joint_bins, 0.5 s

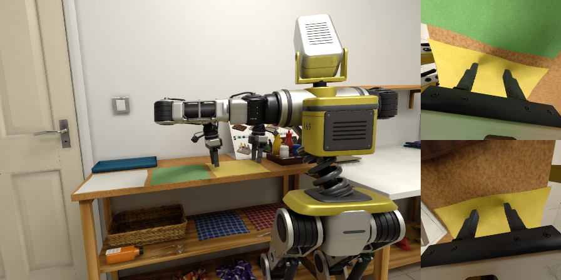R joints 89 -6 -97 81 -88 77 -14, 372 137 33, -2 10 -99, -98 -20 0, 52. L joints 102 86 -112 122 -90 77 -43, 335 342 32, 2 -10 -99, 98 20 0, 52. Torso joints 349. Base. Camera -730 395 301, 99 -3 -15, -4 -100 -4

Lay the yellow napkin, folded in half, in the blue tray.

124 124 125 121 125 125 126 121 122 123 125 127 123 120 132 120 128 128 128 128
